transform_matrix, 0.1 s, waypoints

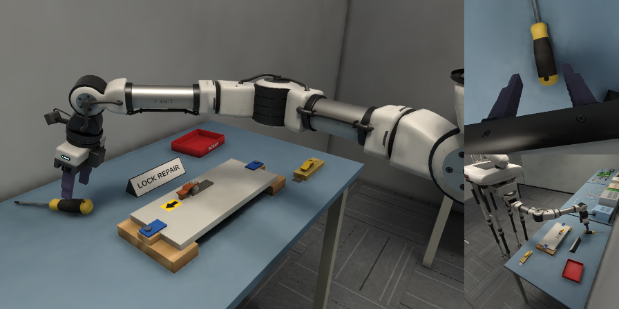R 873 354 75, 26 22 -94, 64 -77 0, 54. Base. Camera 163 506 459, 68 -59 -43, -65 -76 1
matrix: 0.720 0.643 0.261 0.873 0.605 -0.766 0.217 0.354 0.340 0.001 -0.941 0.075; gripper: 0.054
base: 0.000 0.000 0.000

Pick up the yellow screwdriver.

matrix: 0.720 0.642 0.264 0.874 0.603 -0.767 0.219 0.356 0.343 0.001 -0.939 0.067
